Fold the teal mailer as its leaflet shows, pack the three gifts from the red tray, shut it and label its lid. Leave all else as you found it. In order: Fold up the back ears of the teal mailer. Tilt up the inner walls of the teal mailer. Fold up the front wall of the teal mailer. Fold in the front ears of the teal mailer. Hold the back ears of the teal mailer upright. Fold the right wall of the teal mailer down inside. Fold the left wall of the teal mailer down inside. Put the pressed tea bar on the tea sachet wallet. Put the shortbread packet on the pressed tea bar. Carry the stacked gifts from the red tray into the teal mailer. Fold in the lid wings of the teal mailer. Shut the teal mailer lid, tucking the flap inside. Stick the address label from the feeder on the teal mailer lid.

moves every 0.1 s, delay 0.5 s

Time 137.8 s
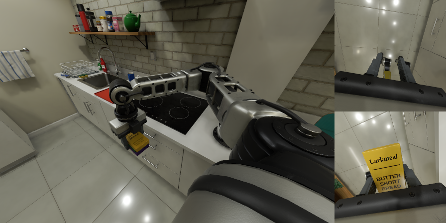C535 R466588324500600500567500575058e534532347 L403586250499599513568491573040e386537173 E453536

B437500499
B439500499
B442500499
B445500499
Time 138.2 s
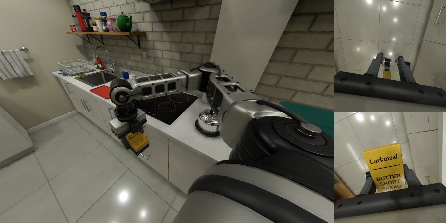C535 R466588324500600500567500575058e534532347 L403586250499599513568491573040e386537173 E453536

B448500499
B452500499
B455500499
B458500499
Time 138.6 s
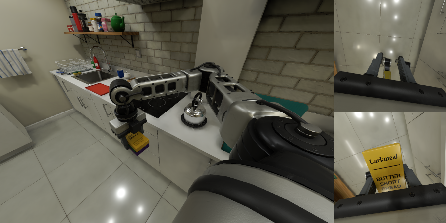C535 R466588324500600500567500575058e534532347 L403586250499599513568491573040e386538173 E453536

B461500500
B465500500
B469500499
B473500499
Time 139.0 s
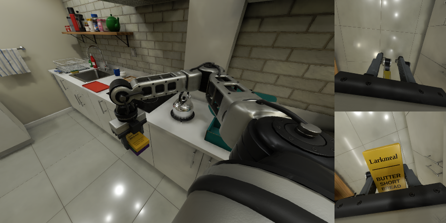C535 R466588324500600500567500575058e534532347 L403586250499599513568491573040e386538174 E453536

B477500500
B481500500
B485500500
B489500500
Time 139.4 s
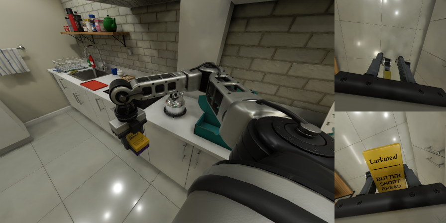C535 R466588324500600500567500575058e534532347 L403586250499599513568491573040e386538173 E453536

B493500500
hold
hold
hold
